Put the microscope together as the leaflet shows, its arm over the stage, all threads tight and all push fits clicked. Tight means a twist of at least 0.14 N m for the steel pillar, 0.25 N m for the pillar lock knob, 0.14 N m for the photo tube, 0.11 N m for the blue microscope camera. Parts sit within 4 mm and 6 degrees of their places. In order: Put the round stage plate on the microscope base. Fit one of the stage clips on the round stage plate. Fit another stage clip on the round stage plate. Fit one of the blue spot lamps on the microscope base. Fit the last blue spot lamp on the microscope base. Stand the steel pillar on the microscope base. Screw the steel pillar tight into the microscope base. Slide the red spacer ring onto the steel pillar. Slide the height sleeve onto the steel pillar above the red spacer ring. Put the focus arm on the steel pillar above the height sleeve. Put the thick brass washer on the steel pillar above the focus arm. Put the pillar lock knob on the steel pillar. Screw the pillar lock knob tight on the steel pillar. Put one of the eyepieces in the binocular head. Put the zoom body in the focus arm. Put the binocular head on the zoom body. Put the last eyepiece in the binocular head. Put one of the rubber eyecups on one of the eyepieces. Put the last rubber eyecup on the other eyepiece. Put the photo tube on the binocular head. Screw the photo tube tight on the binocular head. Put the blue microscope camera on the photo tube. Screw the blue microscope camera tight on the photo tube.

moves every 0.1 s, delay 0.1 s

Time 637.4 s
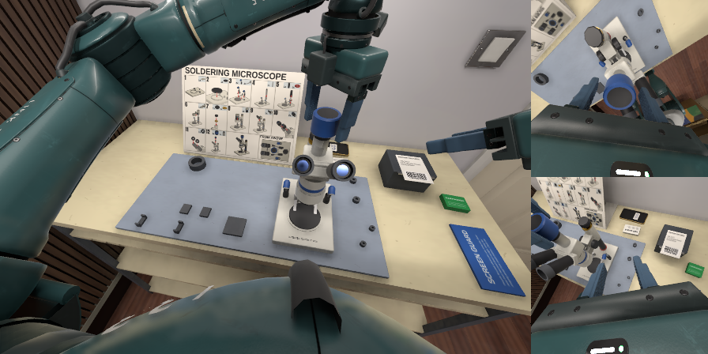C546 R570551318475571566593500536048e633534229 L525552331500600501551500414071e455522321 E510546

L500500500500472500500
L500500500500469500500
L500500500500469500500
L500500500500469500500
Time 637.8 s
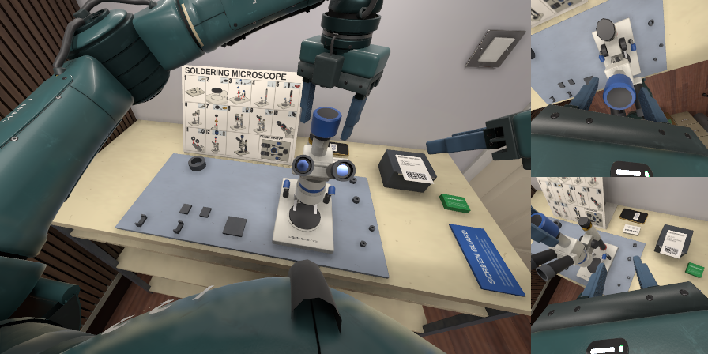C546 R570551318475571566593500536048e633534229 L525552331500600501578501438071e455522320 E510546

L500500500500469500500
L500500500500469499500
L500500500500470499500
L500500500500470500500
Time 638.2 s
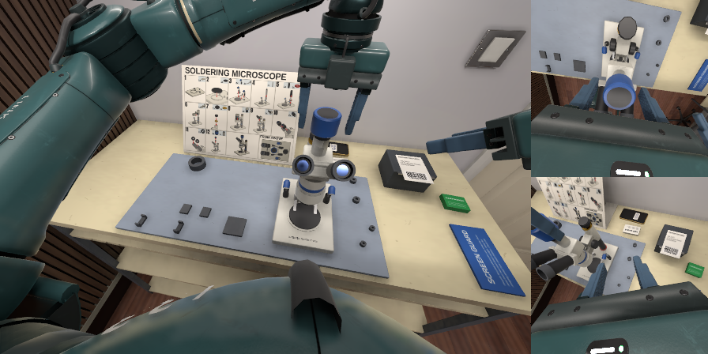C546 R570551318475571566593500536048e633534229 L525552331500600501598500480071e454521320 E510546

L500500500500469500500
L500500500500469500500
L500500500500469500500
L500500500500469500500
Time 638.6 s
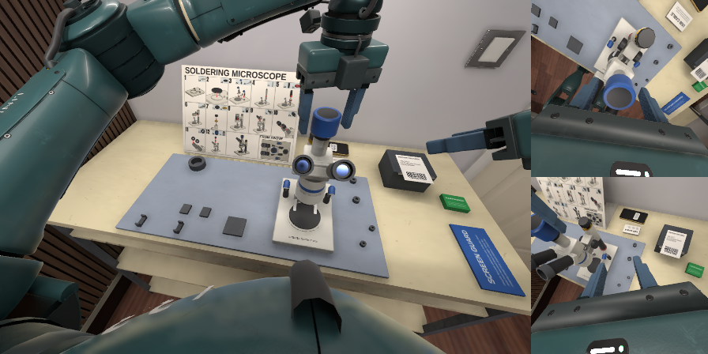C546 R570551318475571566593500536048e633534229 L525552331500600501597500526071e454519320 E510546

L500500499500470500500
L500500500500470499500
L500500500500469499500
L500500500500469500500
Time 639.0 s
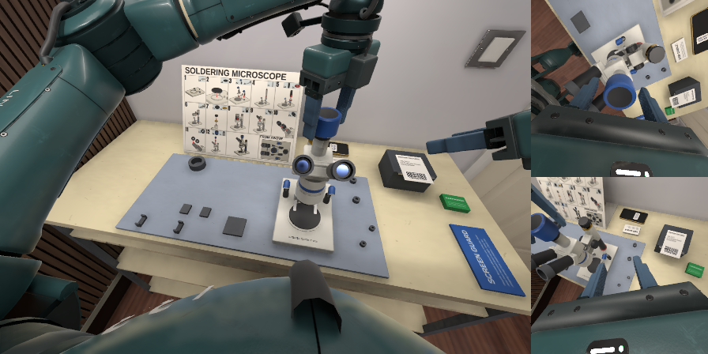C546 R570551318475571566593500536048e633534229 L525552330500600501575500566071e453518320 E510546

L500500500500469500500
L500500500500469500500
L500500500500469500500
L500500500500470500500
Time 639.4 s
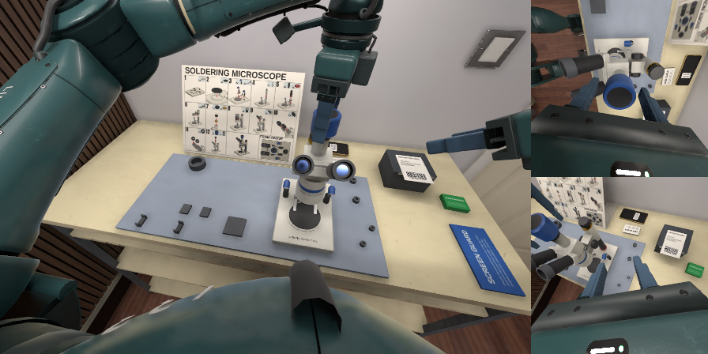C546 R570551318475571566593500536048e633534229 L525552330500600501537500593071e453517319 E510546

L500500500500470500500
L500500500500469499500
L500499500500469499500
L500500500500469500500
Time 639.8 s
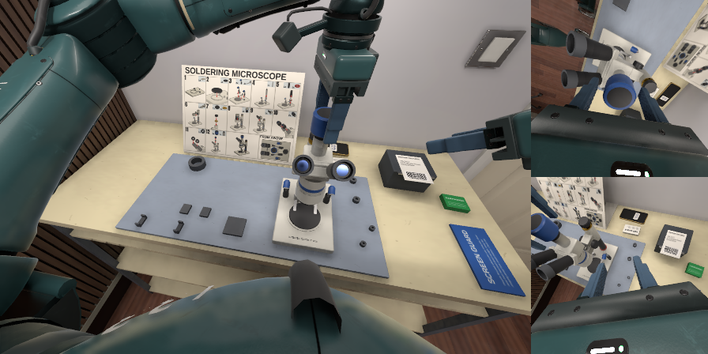C546 R570551318475571566593500536048e633534229 L525553330500600500491500600071e453515319 E510546

L500500500500469500500
L500500500500476500500
L500500500500489500500
hold
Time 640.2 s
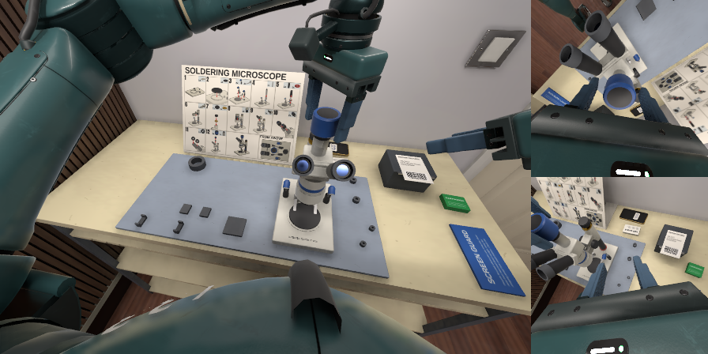C546 R570551318475571566593500536048e633534229 L525552330500600500451500587071e453514318 E510546

hold
hold
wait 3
L500500500500500500493
hold
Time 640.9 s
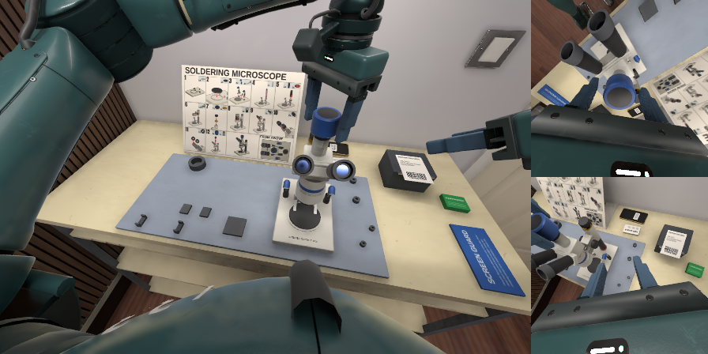C546 R570551318475571566593500536048e633534229 L525552330500600500449500586071e453514318 E510546

L500500501500500500493
L500500501500500500493
L500500500500500500493
L500500500500500500493
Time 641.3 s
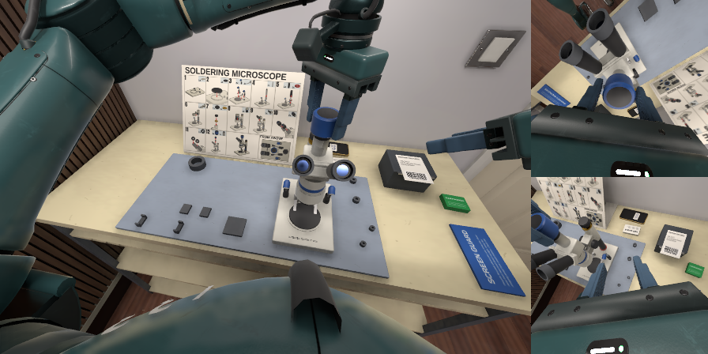C546 R570551318475571566593500536048e633534229 L525552331500600500449500586054e453514318 E510546

L500500500500500500493
L500500500500500500493
L500500500500500500493
hold
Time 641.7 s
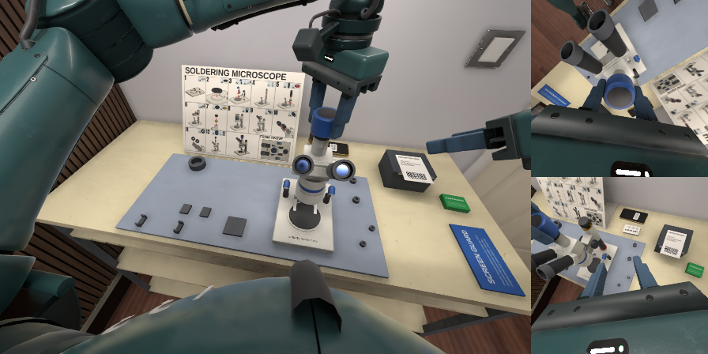C546 R570551318475571566593500536048e633534229 L525552331500600500449500586047e453514318 E510546

L500500500500500500493
L500500500500500500504
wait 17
L500500500500508500500
L500500500500524500500
L500500500500536500500
L500500500500540500500
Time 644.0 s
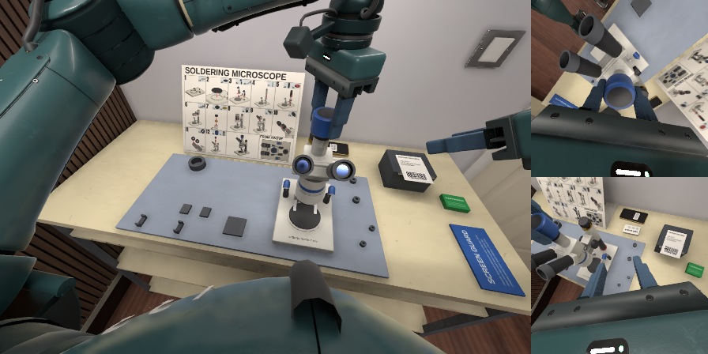C546 R570551318475571566593500536048e633534229 L525552330500600500471500596047e453514319 E510546

L500500500500540500500
L500500500500540500500
L500500500500540500500
L500500500500540500500
